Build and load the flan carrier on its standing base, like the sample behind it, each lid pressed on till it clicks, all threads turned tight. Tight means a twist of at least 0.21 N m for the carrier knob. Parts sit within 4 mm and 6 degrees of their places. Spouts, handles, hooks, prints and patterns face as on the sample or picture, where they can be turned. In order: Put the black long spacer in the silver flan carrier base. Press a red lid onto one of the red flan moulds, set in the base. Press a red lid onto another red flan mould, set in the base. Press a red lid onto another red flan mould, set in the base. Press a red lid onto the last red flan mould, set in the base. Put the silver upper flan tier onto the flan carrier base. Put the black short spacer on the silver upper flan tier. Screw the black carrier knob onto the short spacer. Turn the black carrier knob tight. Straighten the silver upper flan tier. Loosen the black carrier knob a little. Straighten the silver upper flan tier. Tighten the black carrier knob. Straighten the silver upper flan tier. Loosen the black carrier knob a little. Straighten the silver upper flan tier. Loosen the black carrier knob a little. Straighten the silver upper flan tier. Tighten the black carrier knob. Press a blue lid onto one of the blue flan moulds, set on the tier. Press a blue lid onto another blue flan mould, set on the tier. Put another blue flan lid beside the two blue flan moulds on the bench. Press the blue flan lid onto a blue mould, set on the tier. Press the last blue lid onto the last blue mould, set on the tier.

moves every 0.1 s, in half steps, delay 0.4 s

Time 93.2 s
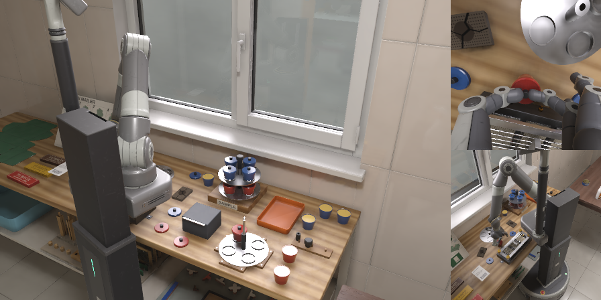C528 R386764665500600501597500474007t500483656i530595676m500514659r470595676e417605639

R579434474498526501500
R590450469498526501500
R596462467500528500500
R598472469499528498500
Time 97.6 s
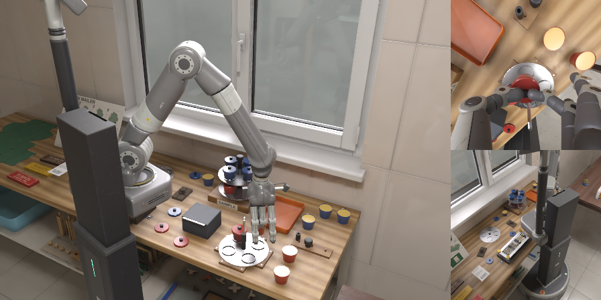C528 R530745560500600500509500400007t500483657i530595677m500513660r470595676e471596571

R500520500e513512491
R499516498
R500510500
hold
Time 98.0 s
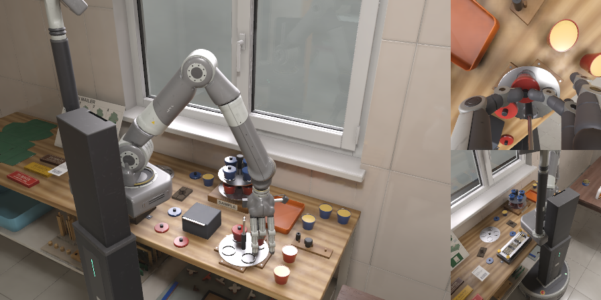C528 R530756560500600500509500400007t500483657i530595677m500513660r470595676e480602570

hold
Rt500507497m500487493
R500500500t500501500m500499500
Rt500498500m500501500
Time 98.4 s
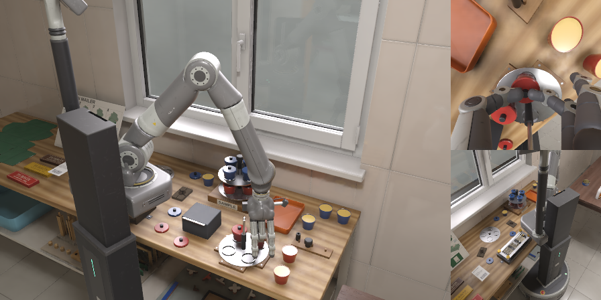C528 R530759560500600500509500400007t500483657i530595677m500514659r470595676e482604569

R500498500t500497500m500503500
R500486500t500496500m500503500
R498470501500502500500t500494500i500509496m500507500r500508496
R497442502500512500500i500517491r500519490
R493420505500520500500t500497500i500521487m500504500r500520488
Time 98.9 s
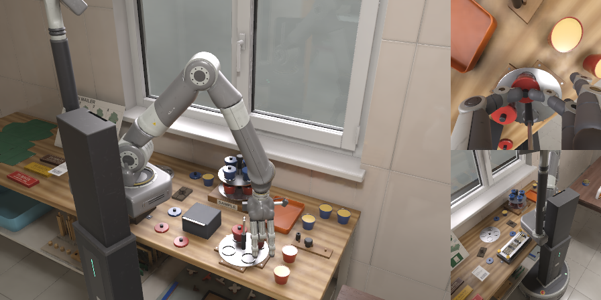C528 R530759560500600500509500400009t500482658i530595677m500515660r470595676e482604569

R486408508500524500500i500518487r500518488
R476410514500526500500i500512491r500512491
R460420523500528503500i500508493r500508494
R444436532500526503500i500505496r500504496
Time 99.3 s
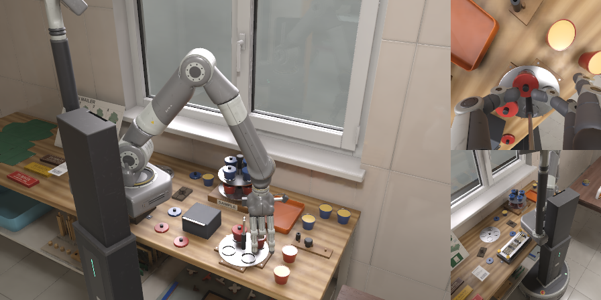C528 R530752560500600500505500400020t500477658i530603673m500521660r470604672e477600570

R431458541501526502500
R422482545501526502500i500504496r500502498
R422504545500526503500i500502498r500505496
R433518540498522501500
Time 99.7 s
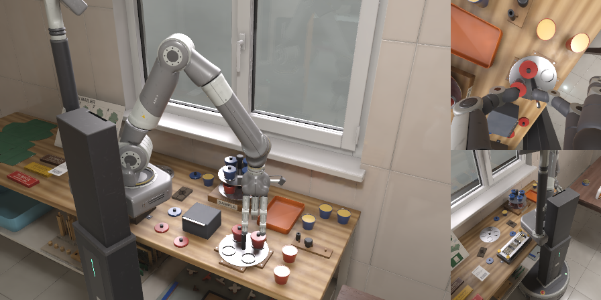C528 R524733563501600500486500401023t500476657i530623659m500522660r470623659e460590575

R457524525500516500500i500503497r500503497
R481524511501510502500
R495514503
hold
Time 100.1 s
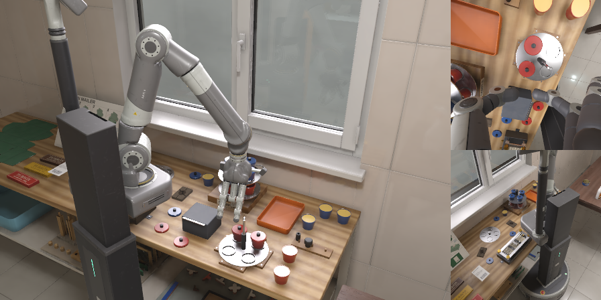C528 R508728572501600500466500406023t500476657i530623659m500522660r470622659e444584578

R498500501
hold
hold
hold
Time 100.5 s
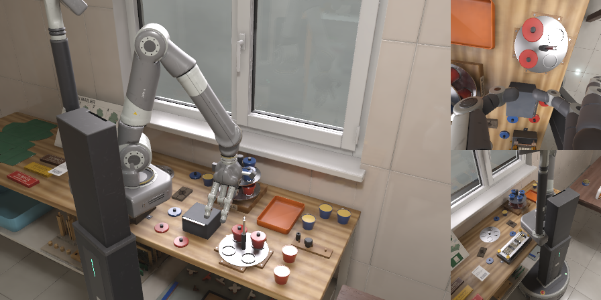C528 R503732576500600500458500409023t500476657i530622659m500522660r470625657e443584579

B500500504
B500500518
B500500537
B500500552
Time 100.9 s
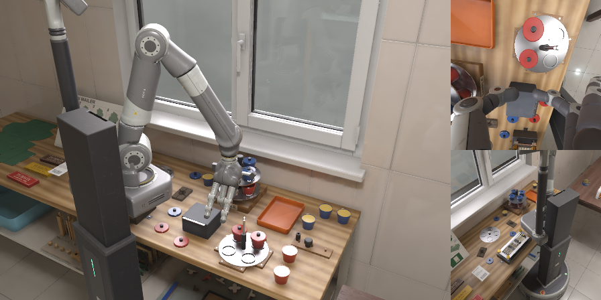C528 R502732576500600500458500409023t500476657i530622659m500522660r470625657e443584579

R500500503 B500500557
B500500554
B500500544
B500500527
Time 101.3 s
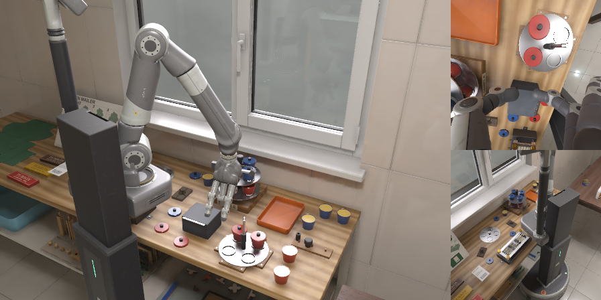C528 R502732581500600500463500407023t500476657i530622659m500522660r470625657e443584580

B498500511
R500500497 B492500511
B482500523
B471499537
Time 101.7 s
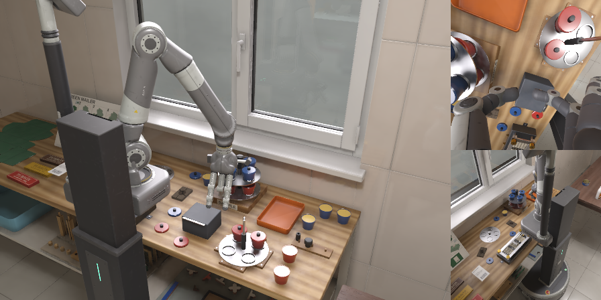C528 R498732596500600500479500402023t500476657i530622659m500522660r470625657e440584586

B461498550
R497498500 B454498559
B448497566
B445496571
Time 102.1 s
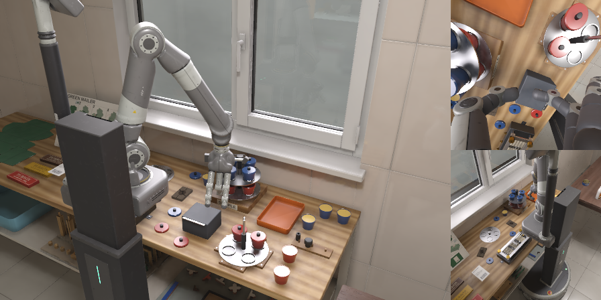C528 R494733597500600499484499401023t500476657i530622659m500522660r470625657e437584584

R500500500 B444496573
B445496570
B448497565
B453497559
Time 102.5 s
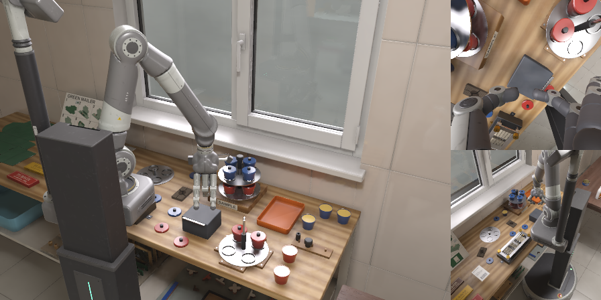C528 R478732594500600500501500400023t500476657i530622659m500522660r470625657e424584571

B460498551
B469498539
R503500500 B479499526
B490499512
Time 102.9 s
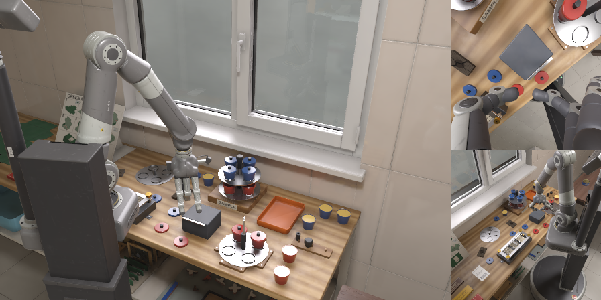C528 R460732587500600500523500403023t500476657i530622659m500522660r470625657e412584553

hold
hold
hold
hold
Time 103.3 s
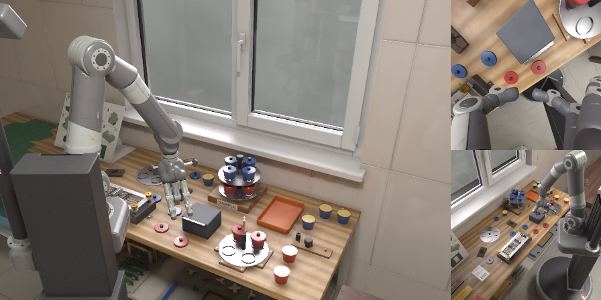C528 R450732580500600500535500406023t500476657i530622659m500522660r470625657e406584540

R495506503500504500500 B500500500
R490516507500510500500
R482530513500518500500
R474542518500526500500
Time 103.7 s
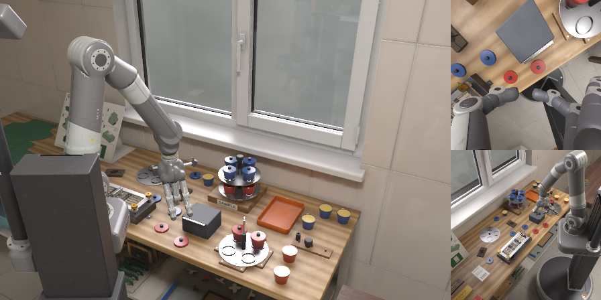C528 R450732580500600500535500406023t500476657i530622659m500522660r470625657e406584540

R469550522500530500500
R467554523502532499500
R467554523502532499500
R467552523501532502500
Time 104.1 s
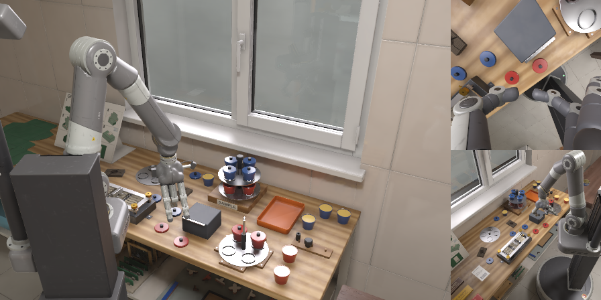C528 R448736582500600500528500404023t500476657i530622659m500522660r470625657e408585543

R469548522501530502500
R474542518502526499500
R482528513502518499500
R490514507500510500500
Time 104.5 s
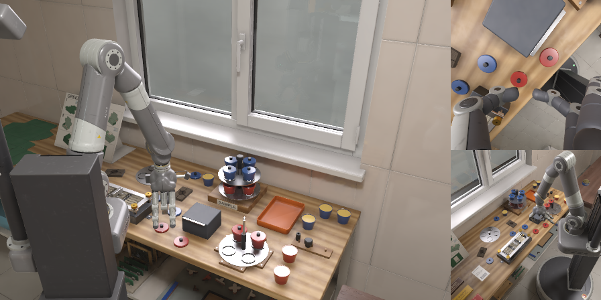C528 R440747587500600500504499400023t500476657i530622659m500522660r470625657e410589556

R497506502
hold
hold
hold
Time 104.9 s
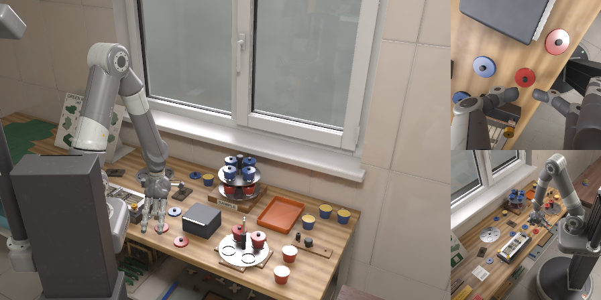C528 R435757591500600500484500401023t500476657i530622659m500522660r470625657e411594566

R501514502
R501530502
R501546502
R502552499503500500500
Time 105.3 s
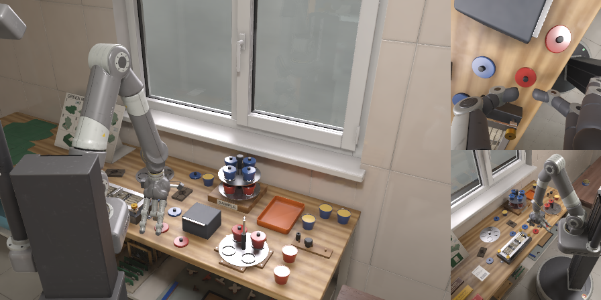C528 R434757591500600500483500401023t500476657i530622659m500522660r470625657e411595567

R502546499
R502534499
R498526501
R498518501
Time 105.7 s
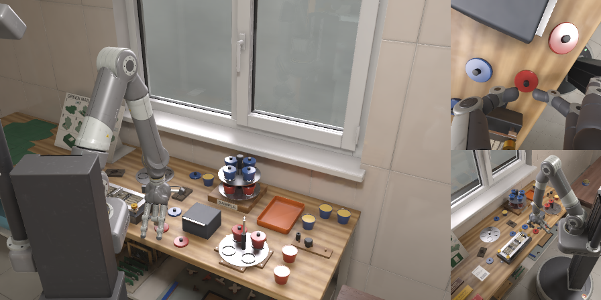C528 R435765591500600500483500401023t500476657i530622659m500522660r470625657e416599572

R500508500
hold
hold
hold
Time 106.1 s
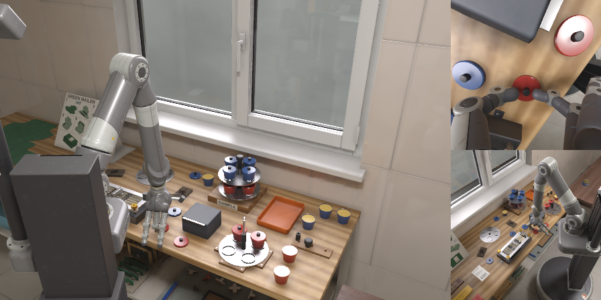C528 R435772591500600501483501401023t500476657i530622659m500522660r470625657e424605577

Rt500504501i500503498m500497501
Rt500505501m500496501
hold
Rt500504500m500495500
Rt500504500m500495500
Rm500495500
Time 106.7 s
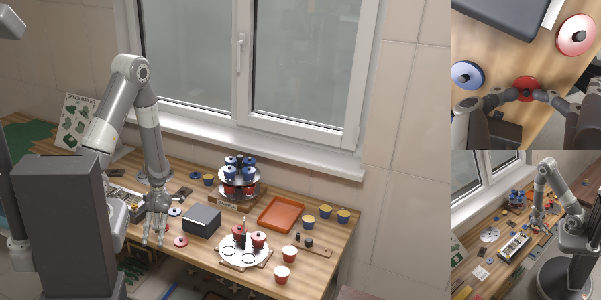C528 R435773591500600501483501401022t500476658i530623659m500521660r470625657e424606578

Rt500504500m500499500
Rt500500499m500498499r500499501
Rt500502498i500496504m500494497r500495504
Rt500504496i500493506m500489494r500493506
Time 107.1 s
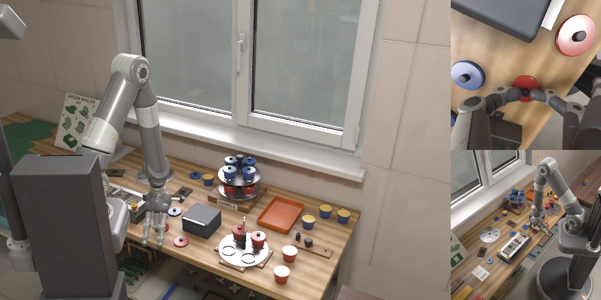C528 R435773591500600501483501401012t500481658i530624657m500516660r470625657e424606578

R500498500t500506496i500493506m500489494r500493506
R500482500500498500500t500506497i500492506m500489495r500492506
R502462499500496500500i500492506r500492506
R506434498500492500500t500506497i500492506r500492506
R514410495500488500500i500492505r500492505e445438431
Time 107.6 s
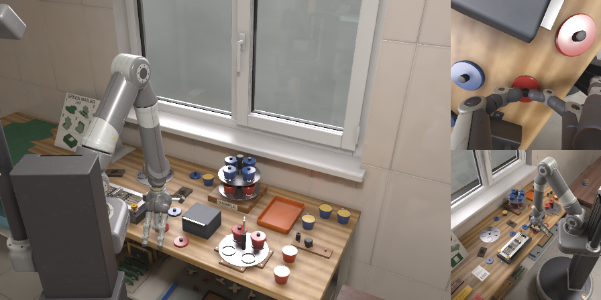C528 R435773591500600501483501401008t500482657i530620661m500514659r470620661e424606578

R525402490498486501500i500492505r500492505e452440417
R539404485497486500500i500492505r500492505e462450414
R557414480499486498500i500492504r500492505e477462421
R569424474500486500500
